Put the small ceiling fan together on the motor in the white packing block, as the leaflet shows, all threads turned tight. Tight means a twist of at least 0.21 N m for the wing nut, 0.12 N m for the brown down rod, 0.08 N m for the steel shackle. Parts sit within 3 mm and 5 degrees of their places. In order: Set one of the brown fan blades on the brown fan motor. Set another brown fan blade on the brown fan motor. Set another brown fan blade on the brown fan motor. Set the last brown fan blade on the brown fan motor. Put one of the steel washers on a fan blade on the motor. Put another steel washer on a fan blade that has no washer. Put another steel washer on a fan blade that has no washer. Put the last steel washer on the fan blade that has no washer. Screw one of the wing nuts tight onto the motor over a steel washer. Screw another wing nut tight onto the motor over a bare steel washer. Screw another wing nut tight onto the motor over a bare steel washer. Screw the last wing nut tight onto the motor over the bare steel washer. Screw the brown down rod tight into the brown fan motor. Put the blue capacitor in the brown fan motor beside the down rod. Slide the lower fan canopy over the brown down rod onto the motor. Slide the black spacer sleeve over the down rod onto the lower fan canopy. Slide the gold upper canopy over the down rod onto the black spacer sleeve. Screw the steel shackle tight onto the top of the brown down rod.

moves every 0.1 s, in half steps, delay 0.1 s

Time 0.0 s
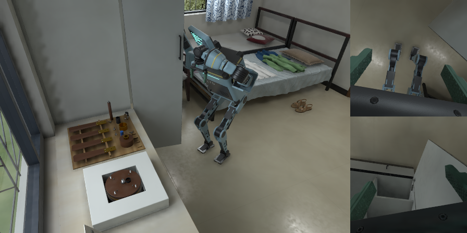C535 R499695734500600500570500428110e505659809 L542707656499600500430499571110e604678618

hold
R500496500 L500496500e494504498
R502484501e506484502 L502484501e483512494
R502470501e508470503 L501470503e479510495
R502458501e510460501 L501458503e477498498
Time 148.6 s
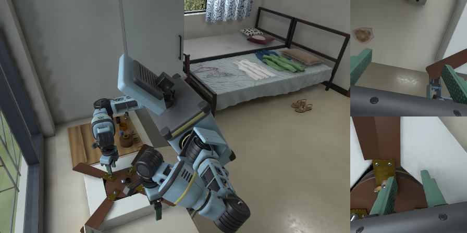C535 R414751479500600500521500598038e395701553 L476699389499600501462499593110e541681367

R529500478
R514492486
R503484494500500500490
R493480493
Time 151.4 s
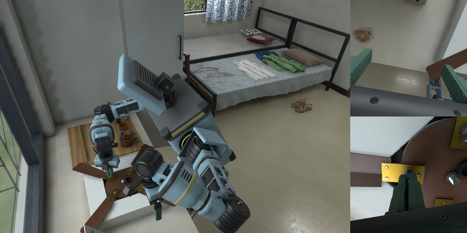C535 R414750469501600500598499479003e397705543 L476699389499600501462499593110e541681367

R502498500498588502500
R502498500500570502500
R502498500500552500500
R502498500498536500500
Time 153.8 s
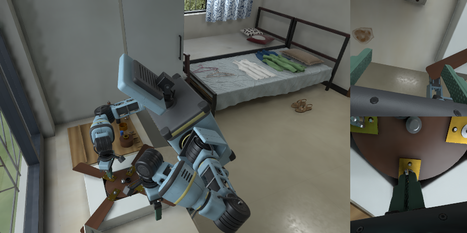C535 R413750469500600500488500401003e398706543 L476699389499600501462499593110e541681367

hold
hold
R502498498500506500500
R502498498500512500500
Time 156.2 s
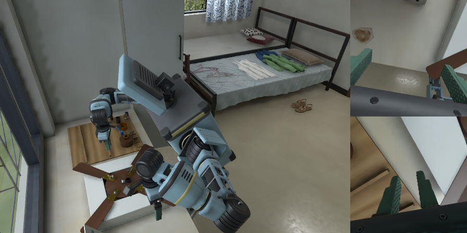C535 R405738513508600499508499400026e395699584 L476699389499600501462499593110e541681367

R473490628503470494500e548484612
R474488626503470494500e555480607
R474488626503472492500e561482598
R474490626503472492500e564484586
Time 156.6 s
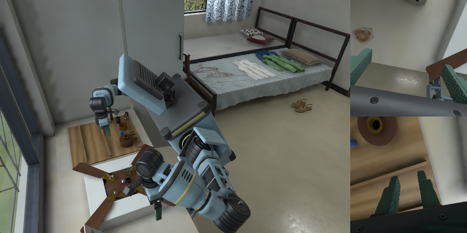C535 R399735541512599503530499405029e406696610 L476699389499600501462499593110e541681367

R472490625503472492500e566484576
R472490625505472495500e567484568
R473490628505472495500
R474488626505472495500
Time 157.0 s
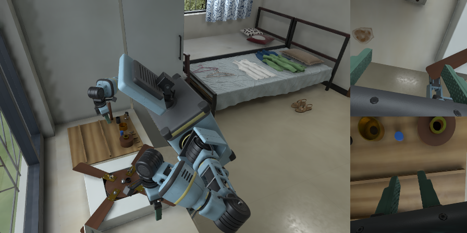C535 R393733569515598508549500413029e421693628 L476699389499600501462499593110e541681367

R472488625505472495500
R470490627505470495500
R472492623505472495500
R474496611505474497500
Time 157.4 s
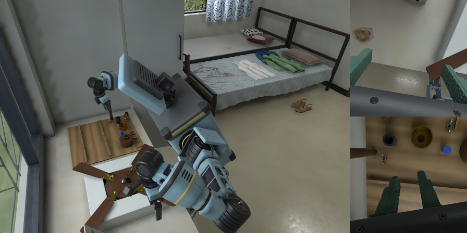C535 R387730597517597515567499425029e434690637 L476699389499600501462499593110e541681367

R479504592504478499500
R485510561502486498500
R492512529502492498500
R495510509
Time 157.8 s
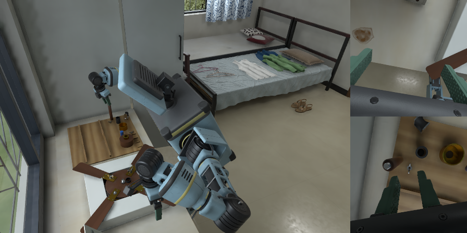C535 R384731614517597519576499435029e441688641 L476699389499600501462499593110e541681367

R498504502
hold
hold
R500508498500502502500
R498518498500504502496
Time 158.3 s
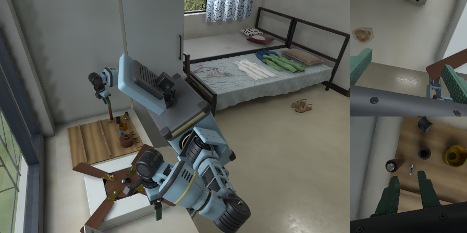C535 R383732615517597520576500436029e441688641 L476699389499600501462499593110e541681367

R498534498
R498550498500502500500
R500558500
R500560500
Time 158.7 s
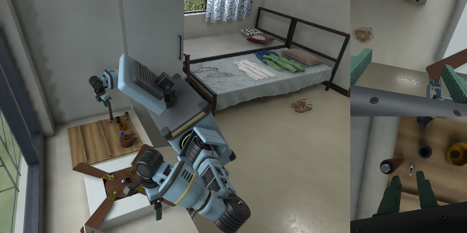C535 R383739614517597519575500434025e441688641 L476699389499600501462499593110e541681367

R500562500
R500562500
R500562500
R500560498
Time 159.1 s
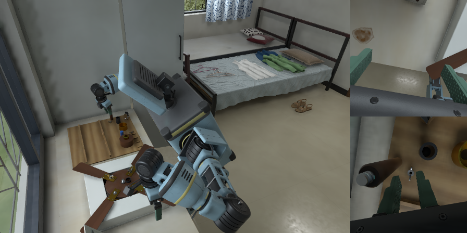C535 R383753615517597519575500434025e440689641 L476699389499600501462499593110e541681367

R500558498
R500556500
R500546500
R500534500
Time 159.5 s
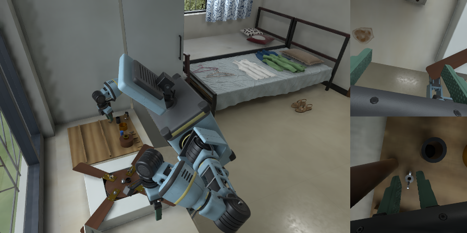C535 R383766615517597520575500434025e438692640 L476699389499600501462499593110e541681367

R500522500
R500510500
hold
hold
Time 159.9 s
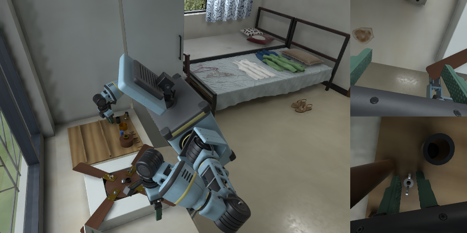C535 R383771615516597520575501434025e437693639 L476699389499600501462499593110e541681367

hold
hold
R498502500500500500482
hold
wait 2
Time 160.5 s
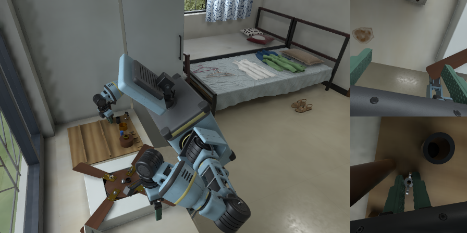C535 R383771614516597520575501434013e437693639 L476699389499600501462499593110e541681367

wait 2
R500486500
R502464502498500498500
R500426502
R500396500
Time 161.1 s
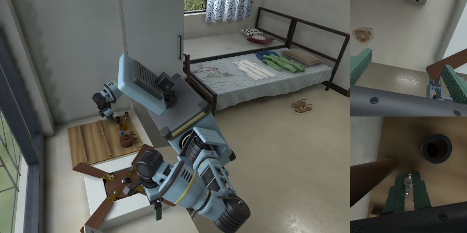C535 R383767615517597519575500434013e438692640 L476699389499600501462499593110e541681367

R502382498500498500500
R503382492500494498500
R509406467502482498500
R513436437502466500500
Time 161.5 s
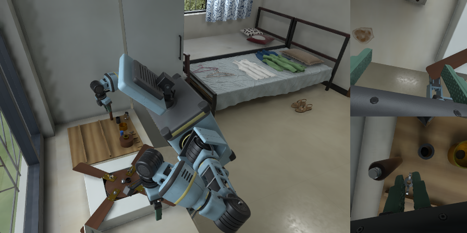C535 R383743614517597519576500435013e441688641 L476699389499600501462499593110e541681367

R522470406500450500500
R527496385500440498500
R529506373500434498500
R529508373500434500500e432524454
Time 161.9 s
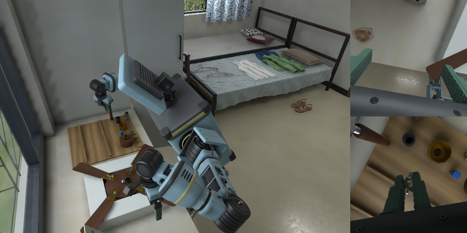C535 R388735595509597524594500465013e434691637 L476699389499600501462499593110e541681367

R529508373498434500500
R529508373498434500500e423522430
R529510371500434498500e419504420
R527508371500434500500e420480408
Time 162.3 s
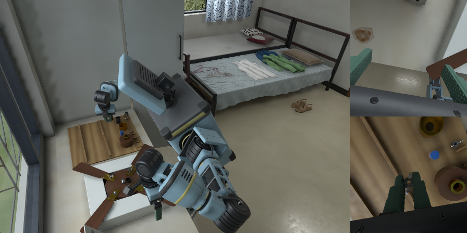C535 R394736566496597526599500516013e418696625 L476699389499600500462499593110e541681367

R527506371500434500500e426462398
R529506371498434500500e437448392
R529508371498434498500e446456383
R529508371500434498500e455460378
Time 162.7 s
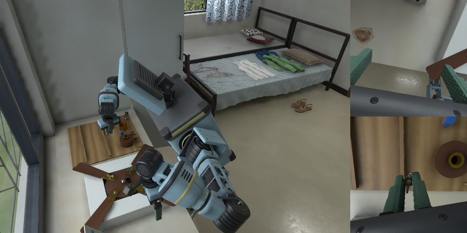C535 R400738537484596521579500562013e401689602 L476699389499600500462499593110e541681367

R529510371500436500500e467470376 Le504498503
R529506369498436500500e480484376
R532506365498434500500e487498379
R532510365498432498500e497504384
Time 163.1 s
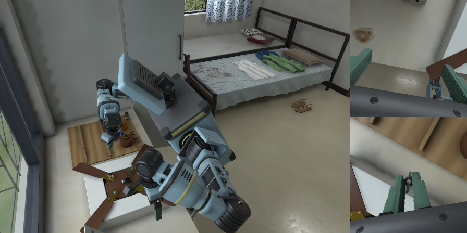C535 R406740509476596511539499592013e394682575 L476699389499600500462499593110e541680368

R531510367498434498500e506506390
R531506367498434500500e513506395
R533508367498434500500e521508396
R534508365498434498500e526514401
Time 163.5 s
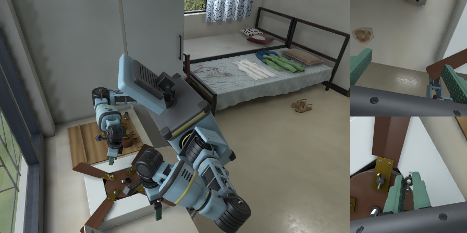C535 R414742480474597499490499599013e395683549 L476699389499600501462499593110e541680368

R531510369498436498500e529528411
R529510381498442500500e532524422
R523512410498456500500
R515516441498470500500
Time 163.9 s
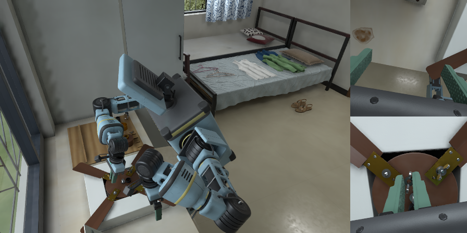C535 R421744452478597487445499583013e401686529 L476699389499600501462499593110e541680368

R504516472498486498500
R499512492
hold
R500502500500500500500
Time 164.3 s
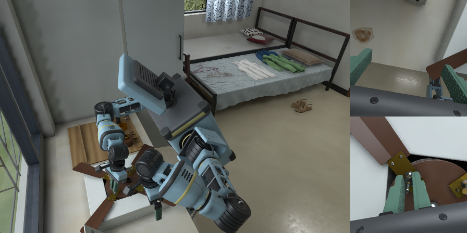C535 R423747444481597483434499575013e404689523 L476699389499600501462499593110e541680368

R500500502
hold
hold
R500504500
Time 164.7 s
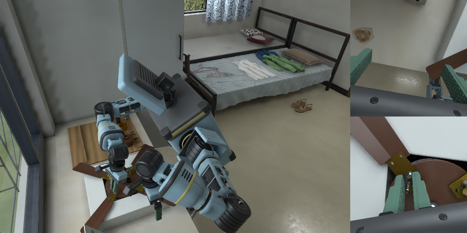C535 R423747444480597483434499575013e404689524 L476699389499600501462499593110e541680368

R502508500
R502510500
R502510500
R500510500
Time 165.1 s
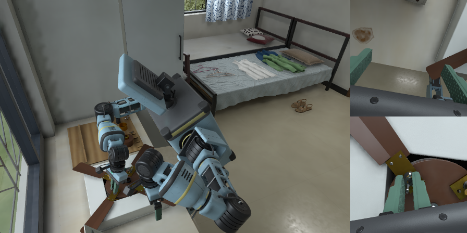C535 R423749444481597484434499575013e404690524 L476699389499600501462499593110e541680368

R500510500
R500512500
R500512500
R500510500
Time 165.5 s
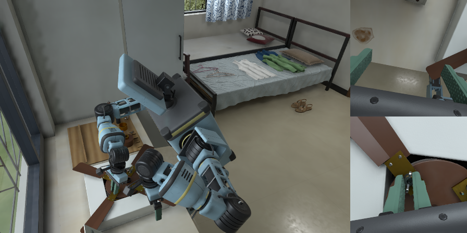C535 R423751444480597484434499575013e404691523 L476699389499600501462499593110e541680368

R500508500
R500510500
hold
R500500500
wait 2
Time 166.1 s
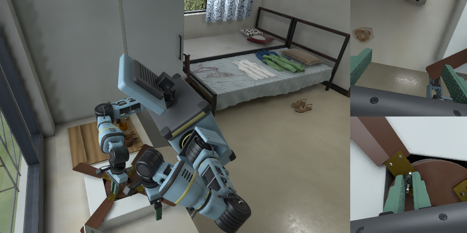C535 R423751444480597483434499575013e404692523 L476699389499600501462499593110e541680368

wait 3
R500502500
R500504500
R500506500
R500508500
R500510500
hold
hold
R500502500
R500494500
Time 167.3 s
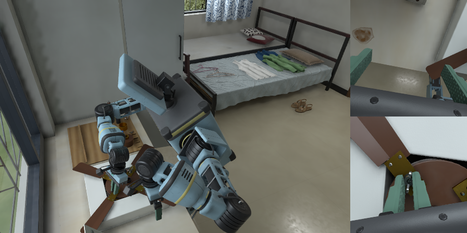C535 R423751444480597483434499575013e404692523 L476699389499600501462499593110e541680368

hold
R500492500
hold
hold
